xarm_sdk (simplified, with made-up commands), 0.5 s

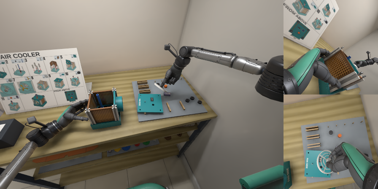R 576 -265 125, -29 64 -71, 63 -44 -65, 5, tips 16 33 124, 15 62 125, 7 45 62, -10 42 56, -22 41 51. L 520 163 84, -1 -100 0, -100 1 0, 96, tips 15 14 122, 22 -107 123, 4 -108 125, -13 -108 121, -28 -105 102. Base. Head -14 41. Camera 108 -20 550, 69 -18 -70, -23 -97 1
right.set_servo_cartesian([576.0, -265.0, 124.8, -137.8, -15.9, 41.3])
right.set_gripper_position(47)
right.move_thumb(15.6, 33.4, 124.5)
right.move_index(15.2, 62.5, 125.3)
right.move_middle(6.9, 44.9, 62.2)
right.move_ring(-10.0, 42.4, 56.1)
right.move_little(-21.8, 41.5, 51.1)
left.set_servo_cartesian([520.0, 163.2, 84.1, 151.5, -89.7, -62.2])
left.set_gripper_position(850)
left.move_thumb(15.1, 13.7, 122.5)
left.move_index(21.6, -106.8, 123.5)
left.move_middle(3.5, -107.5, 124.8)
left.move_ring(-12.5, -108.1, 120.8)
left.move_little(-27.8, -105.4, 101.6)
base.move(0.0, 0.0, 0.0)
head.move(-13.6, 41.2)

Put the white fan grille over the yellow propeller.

right.set_servo_cartesian([554.0, -191.4, 127.5, -118.5, -13.6, 24.4])
right.set_gripper_position(0)
right.move_thumb(16.6, 45.6, 120.5)
right.move_index(16.8, 51.0, 122.3)
right.move_middle(6.8, 44.5, 62.7)
right.move_ring(-10.4, 41.9, 56.5)
right.move_little(-21.2, 40.7, 51.4)
left.set_servo_cartesian([520.0, 163.3, 84.3, 155.5, -89.7, -66.2])
left.move_thumb(15.0, 13.6, 122.5)
left.move_index(21.8, -107.3, 123.6)
left.move_ring(-12.6, -108.1, 121.4)
left.move_little(-27.8, -105.4, 101.7)
base.move(0.1, 0.0, 0.0)
head.move(-13.5, 41.2)
